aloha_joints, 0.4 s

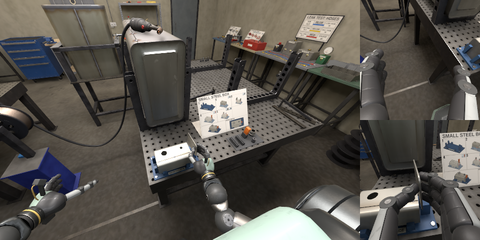R joints -24 32 -34 128 50 -14 95, 483 -246 182, 99 -12 -11, -12 -99 3, 0, tips 0 -8 144, 23 5 147, 0 6 147, -23 6 146. L joints -26 39 20 133 -45 -27 147, 493 292 197, 79 -31 -52, -36 -93 1, 126, tips 0 76 145, 23 -74 147, 0 -74 147, -23 -74 147. Torso joints 803. Base. Head -20 41. Camera 131 -28 738, 71 -26 -66, -34 -94 0
[-0.449, 0.689, 0.349, 2.321, -0.777, -0.473, 2.573, 1.00, 0.000, 0.076, 0.145, 0.023, -0.074, 0.147, 0.000, -0.074, 0.147, -0.023, -0.074, 0.147, -0.416, 0.553, -0.595, 2.231, 0.877, -0.245, 1.652, 0.00, 0.000, -0.008, 0.144, 0.023, 0.005, 0.147, 0.000, 0.006, 0.147, -0.023, 0.006, 0.146, 0.803, 0.000, 0.000, 0.000, -0.351, 0.719]

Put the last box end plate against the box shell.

[-0.449, 0.688, 0.349, 2.322, -0.777, -0.473, 2.573, 1.00, 0.000, 0.076, 0.145, 0.023, -0.074, 0.147, 0.000, -0.074, 0.147, -0.023, -0.074, 0.147, -0.412, 0.492, -0.606, 2.135, 0.890, -0.183, 1.702, 0.00, 0.000, 0.019, 0.127, 0.023, -0.012, 0.138, 0.000, -0.012, 0.138, -0.023, -0.007, 0.139, 0.803, 0.000, 0.000, 0.000, -0.351, 0.719]
